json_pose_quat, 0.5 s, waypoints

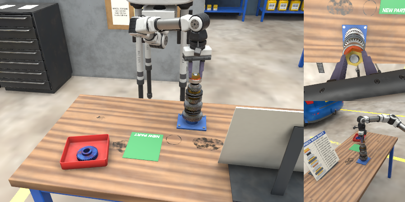R 758 247 263, 0 0 -100, 25 -97 0, 35. Base. Camera 1751 242 726, -84 -16 -52, -18 98 -2
{"arm": {"position": [0.758, 0.247, 0.263], "rotation": [0.001, -0.992, -0.127, 0.001], "gripper": 0.035}, "base": [0.000, 0.000, 0.000]}

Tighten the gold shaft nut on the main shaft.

{"arm": {"rotation": [-0.004, -0.918, 0.397, -0.002], "gripper": 0.026}}
